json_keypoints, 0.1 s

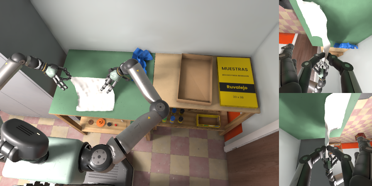R 594 -122 1066, 2 71 -71, -100 2 -1, 0, tips 0 -5 146, 23 88 140, 0 9 148, -23 88 140. L 596 150 1063, 0 -71 -71, 100 -1 1, 0, tips 0 8 145, 23 -88 140, 0 -7 149, -23 -89 140. Base. Camera 1 -467 2150, 42 10 -90, 10 -99 -6
{"right": {"points": [592.2, -206.8, 1151.3, 604.2, -122.3, 1066.4, 584.2, -122.0, 1066.2], "thumb": [0.0, -5.4, 145.5], "index": [23.0, 87.7, 139.7], "middle": [0.0, 9.3, 147.8], "ring": [-23.0, 88.4, 139.6]}, "left": {"points": [595.6, 234.4, 1148.3, 606.0, 149.6, 1063.4, 586.0, 149.8, 1063.2], "thumb": [0.0, 8.1, 145.2], "index": [23.0, -87.6, 139.8], "middle": [0.0, -6.8, 148.9], "ring": [-23.0, -88.6, 139.8]}, "base": [0.0, 0.0, 0.000]}

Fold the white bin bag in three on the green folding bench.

{"right": {"points": [592.1, -206.9, 1151.3, 604.4, -122.3, 1066.4, 583.8, -122.0, 1066.2], "thumb": [0.0, 1.6, 142.6], "middle": [0.0, -1.1, 143.4], "ring": [-23.0, 88.3, 139.5]}, "left": {"points": [595.5, 234.5, 1148.4, 606.1, 149.7, 1063.5, 585.7, 149.8, 1063.2], "thumb": [0.0, 2.2, 143.5], "index": [23.0, -87.6, 139.7], "middle": [0.0, 5.1, 143.7], "ring": [-23.0, -88.1, 139.9]}, "base": [0.0, 0.1, 0.000]}
